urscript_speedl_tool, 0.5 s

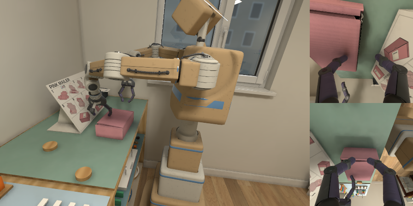R -163 396 997, -5 93 -37, 99 0 -13, 28, tips 0 -23 146, 0 22 147. L -276 425 824, 2 90 43, -100 2 -1, 69, tips 0 43 146, 0 -43 146. Base. Camera 530, 3 37 93, 100 -8 0

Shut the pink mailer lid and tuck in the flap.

speedl(in_tool([0.000, 0.000, 0.000, 0.00, 0.00, 0.00]), a=5) # right
rq_move(198) # right
set_thumb([0.000, 0.000, 0.000]) # right
set_index([0.000, 0.000, 0.000]) # right
speedl(in_tool([0.006, 0.008, 0.017, 0.00, 0.00, 0.00]), a=5) # left
rq_move(115) # left
set_thumb([0.000, 0.000, 0.000]) # left
set_index([0.000, 0.002, 0.002]) # left
set_base([0.000, 0.000, 0.000])
